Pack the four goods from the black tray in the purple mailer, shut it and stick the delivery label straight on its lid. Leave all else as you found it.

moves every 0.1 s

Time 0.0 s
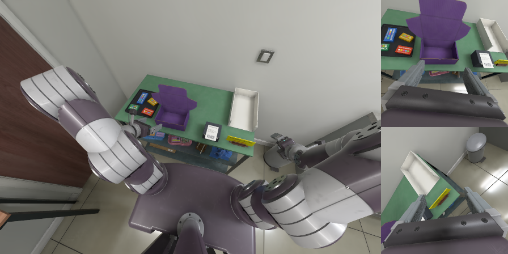C559 R610650315526577558557537427094e571542263 L446652347535562571591498458094e435549295

hold
L500499500 B501503500
B503510499
R499499500 B506519497
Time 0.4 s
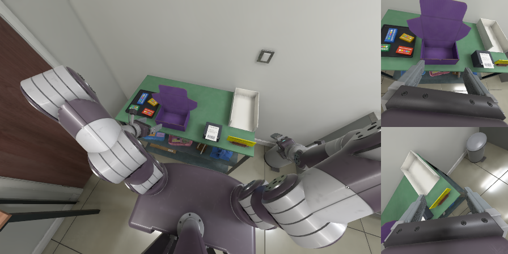C558 R610651315525577559557537427094e570542264 L446652347534562571591498458094e434549296

B509529495
B512539494
B515547493
B518553492
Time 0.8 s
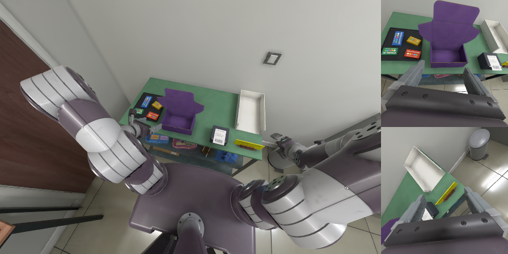C559 R610650315525577559557537427094e570542264 L445652347534562571591498458094e434549296

B519558491
B520563490
B521566490
B522568490
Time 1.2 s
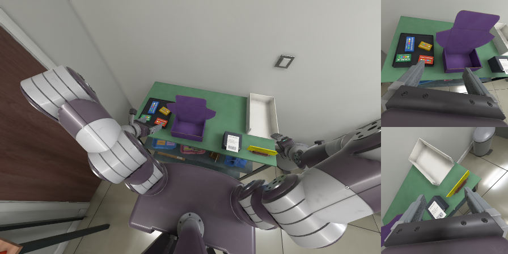C559 R610650315525577559557537427094e574542262 L446652347534562571591498458094e438549294

B522568490
B521565490
B520562490
B518556491
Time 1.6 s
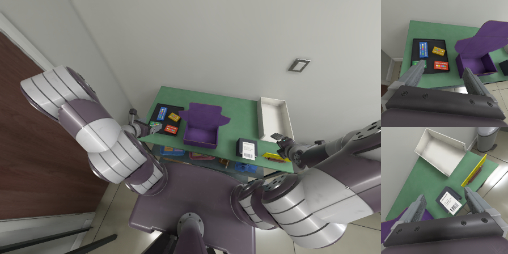C559 R611650314526577558557536427094e575542261 L446652347535562570591497458094e439549293

B516551492
B514544493
B512535494
B509526496
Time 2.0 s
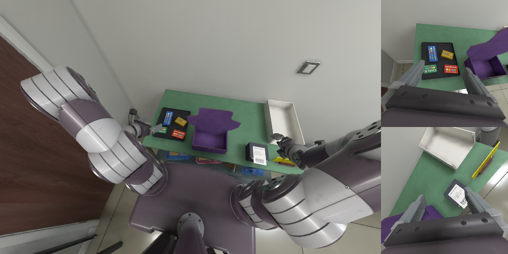C559 R611650314526577558557536427094e574542262 L447652346535562570591497458094e438549294

B505517498
hold
hold
hold
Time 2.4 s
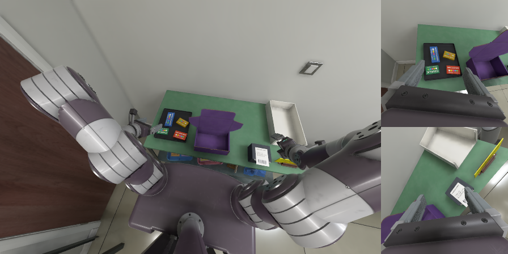C559 R611650314526577558557537427094e572542263 L446652347535562571591498458094e436549295

hold
hold
hold
L499504510497499502486
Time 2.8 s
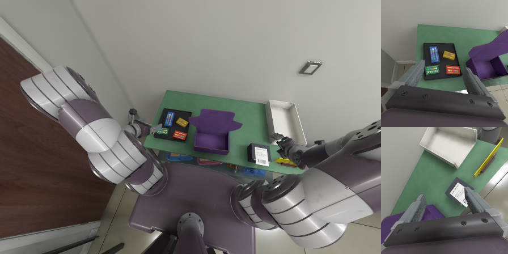C559 R610650314526577558557537427094e571542263 L446652347534562570591498458094e436549295

L502509519494498504500
L505520528491496505500
L506530535490494505500
L507536538490493504500
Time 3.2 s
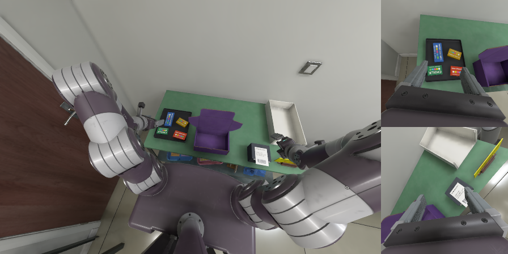C559 R610650315526577559557537427094e571542263 L448662360526573564593498464080e440553305

L506538538490493504500
L506540537490493504500
L507539536491493504500
L507538535491492503500
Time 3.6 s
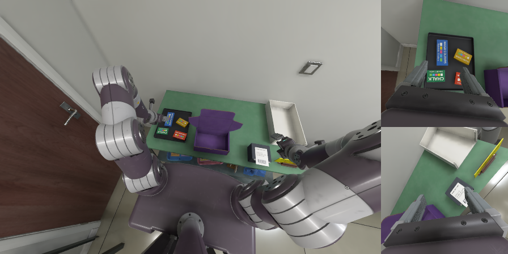C559 R610650314526577558557537427094e571542263 L451678376517582555596498473080e445564321

L507538536491492503500
L508537537491492503500
L508536537492492504500
L507536532494493503500
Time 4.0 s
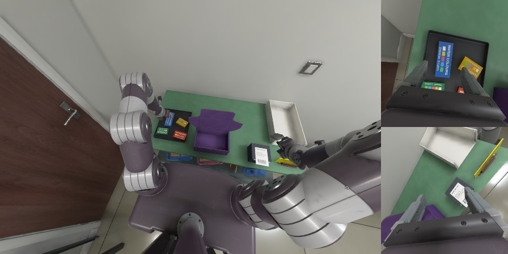C559 R610650314526577558557537427094e571542263 L454694392508589545599499484080e451579335

L507536525496495502500
L504530515498497501500
L501523507
L499512501
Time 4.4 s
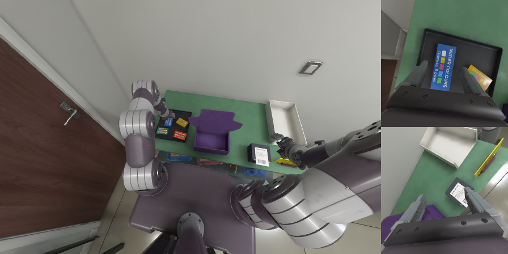C559 R610650314526577558557537427094e571542263 L455706397506591542599500488080e454592342

L499504499
hold
hold
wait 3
L500498499
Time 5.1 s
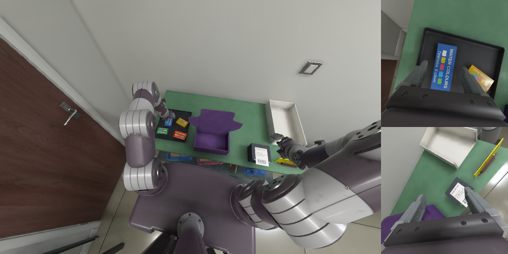C559 R610650314526577558557537427094e571542263 L455707397505590543599500488080e454593342

hold
hold
hold
L500510500500500500497
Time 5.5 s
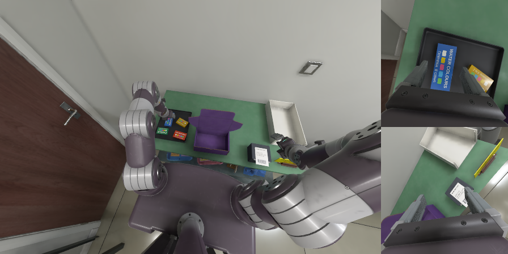C559 R610650314526577558557537427094e571542263 L455707398505590543599500488080e454593342

L500520501
L501522503500500500497
L501518505
L501511503501500500497
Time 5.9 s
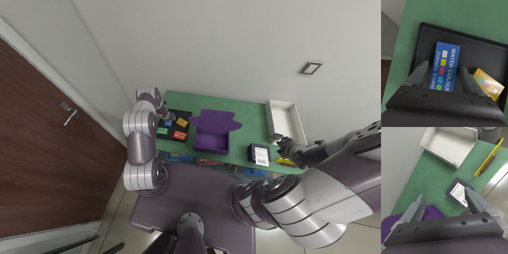C559 R610650314526577558557537427094e571542263 L456715399505590542599500488072e454601344

L500504501
L500502499500500500497
hold
L500502499500500500497
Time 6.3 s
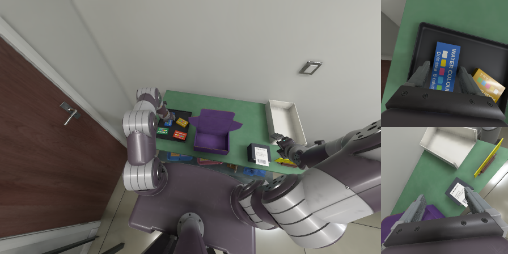C559 R610650315525577558557537427094e571542263 L456715400505590543599500488067e455602344

hold
L500502499500500500497
hold
L500502499500500500497
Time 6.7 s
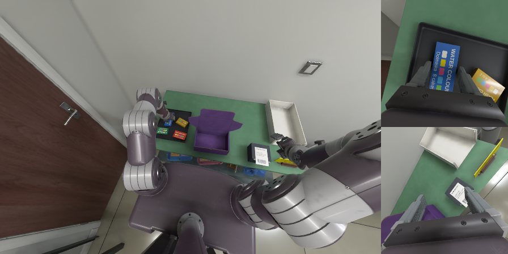C559 R610650315525577558557537427094e571542263 L456715400505590543599500488062e455602344

hold
L500502499500500500497
hold
L499502499499500500497
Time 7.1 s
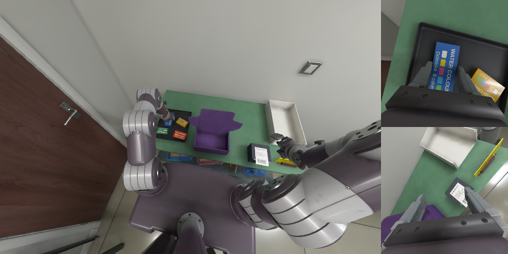C559 R610650315525577558557537427094e571542263 L456715400505590543599500488057e455602344

hold
L500502499500500500497
hold
hold
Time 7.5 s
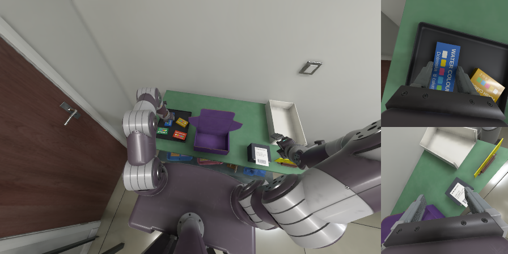C559 R610650315526577558557537427094e571542263 L456715400505590543599500488055e455602344

L500494499
L500482499
L503471490501505500500
L508467475500511500500
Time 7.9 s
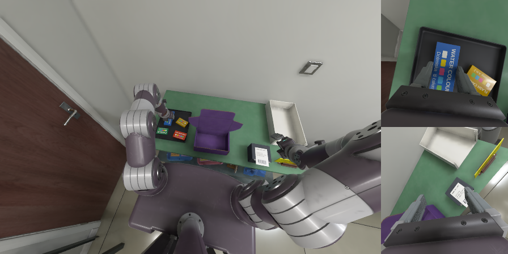C559 R610650314526577558557536427094e571542262 L456709398506590543599500485055e455596342

L512472462500515500500
L515478456500518500500
Re499500501 L516483454500520499500e498474488
L517484453499520499500
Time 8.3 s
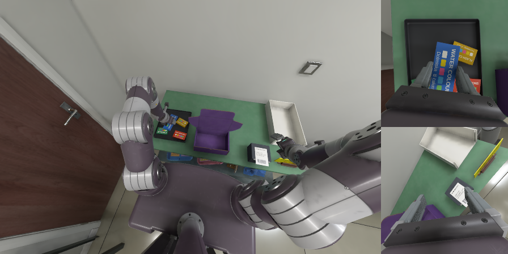C559 R610651314526577558557537427094e571543263 L463699380517590540591501459055e454583336

L518484453499520499500
L520484454499520499500
L522485457500520499500
L526486459500521500500
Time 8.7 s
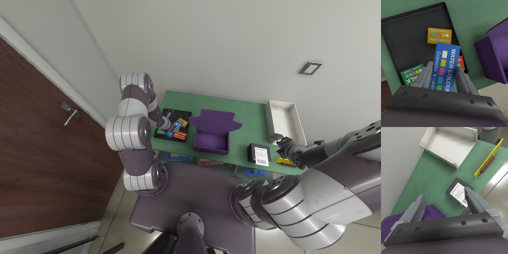C559 R610651314526577558557537427094e571543263 L471693361528590533576501435055e455575330

L530487464499521500500
L534488467499520499500
L538490472500520499500
L542491476500520499500
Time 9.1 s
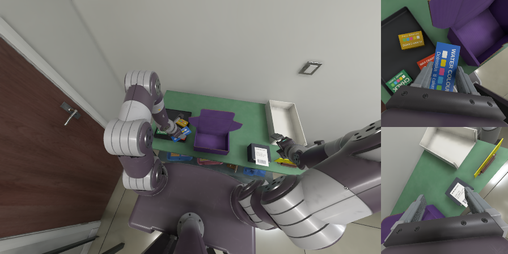C559 R610651314526577558557537427094e571543263 L486689349536590524554501416055e463569325

L545493481499520499500
L546495485499520499500
L547498488500521500500
L548499491500521500500
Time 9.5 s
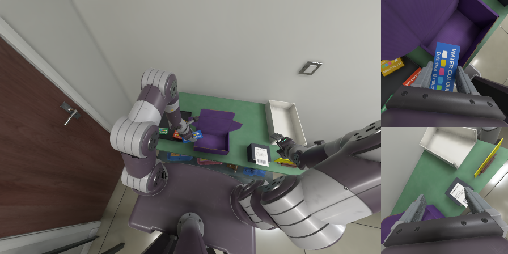C559 R610651314526577558557537427094e571543263 L506688344540591512528501404055e476568324

L548500495500520499500
L549502498500520499500
L549505499500520499500
L548508500500520499500
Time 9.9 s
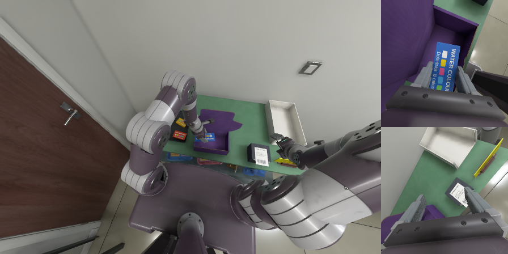C559 R610651314526577558557537427094e571543263 L526689343542591500500500400055e489571326

L538518501500516499500
L526529502500511499500
L514538503500506499500
L505541503
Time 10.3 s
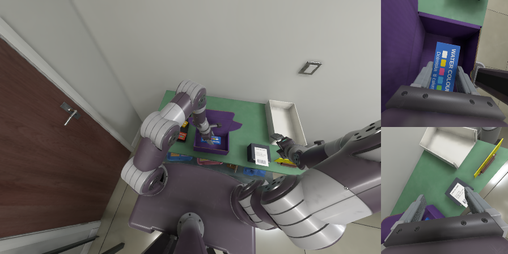C559 R610651314525577558557537427094e570543263 L536703344542590493485500401055e498583330

L500537502
L498529502
L499522501
L499516500
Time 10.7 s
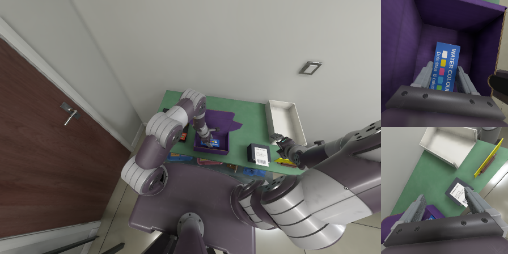C559 R610651314525577558557537427094e571543263 L536714345542590493485500401055e500596332

L499509499
hold
hold
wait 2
L498500499
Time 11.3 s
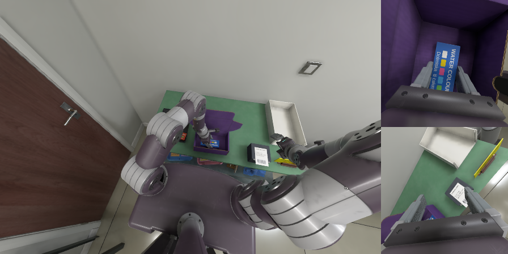C559 R610651314525577558557537427094e571543263 L536716345543590494485500401055e500598333

hold
hold
L498499499500500500515
L499496499
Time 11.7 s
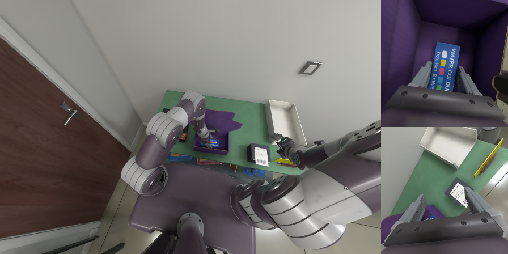C559 R610651314525577558557537427094e570543263 L536716345542590494485500401070e500598333

L499487499
L499476498
L499462495
L496454493500500500507
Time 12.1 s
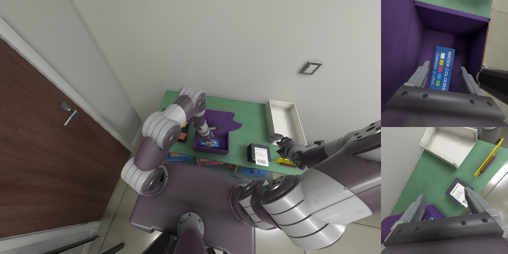C559 R610651314525577558557537427094e571543263 L536704344543590495486501401077e499589330

L485453494
L473457496499502499500
L461467500499503499500
L453476503499503499500
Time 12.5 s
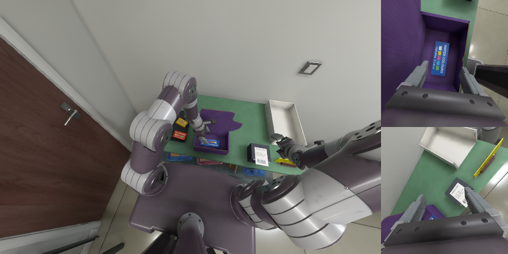C559 R610651315525577558557537427094e571543263 L523688343543590494483501401077e490573328

L448485505499503499500
L446493507499504499500
L448504509499504500500
L449513511499504500500
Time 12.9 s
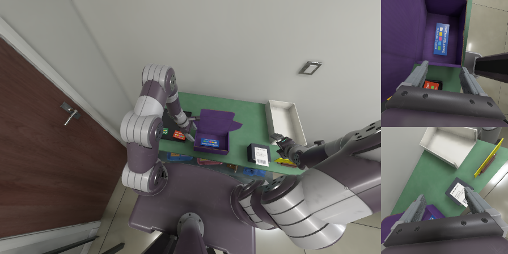C559 R610651314525577559557537427094e571543263 L502687347544589490478500402077e474569332

L451520514500504499500
L453524516500503499500
L455522519500503500500
L458519523500503500500
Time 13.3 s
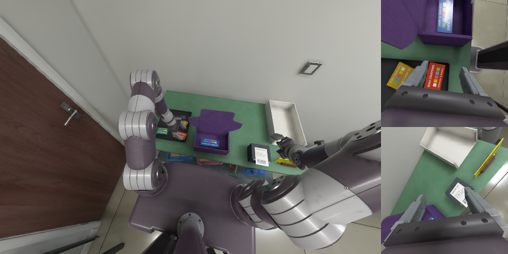C559 R610651314525577558557537427094e571543263 L483696354545588488473500404077e459579340

L469518525500503500500
L482519523500503500500
L494520514
L500519504
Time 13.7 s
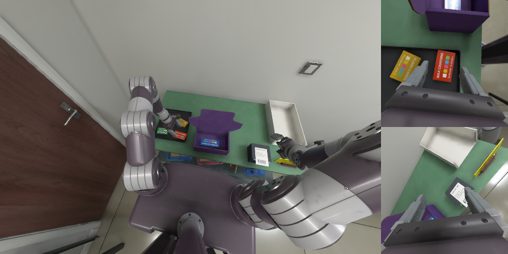C559 R610651314526577558557537427094e571543263 L477704362546588486470500405077e453589344

L502512500
L501504499
hold
hold
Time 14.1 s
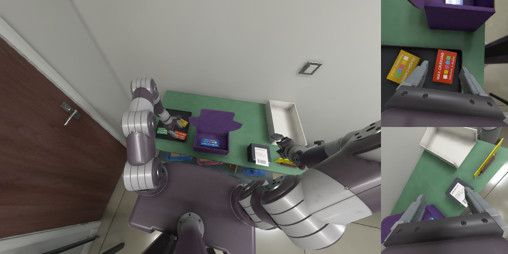C559 R610651314526577558557537427094e571543263 L477706362545588486470500405077e453592345

hold
hold
hold
L501499499
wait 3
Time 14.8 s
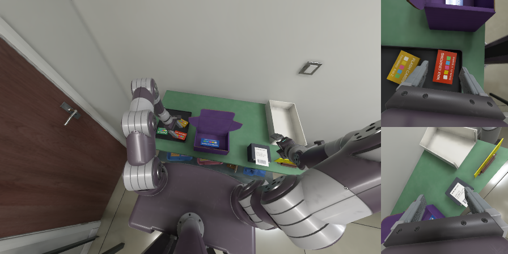C559 R610651314526577558557537427094e571543263 L478706362545588486470500405077e453592345

L501503499500500500497
L502506498
L503508497500500500497
L504508498
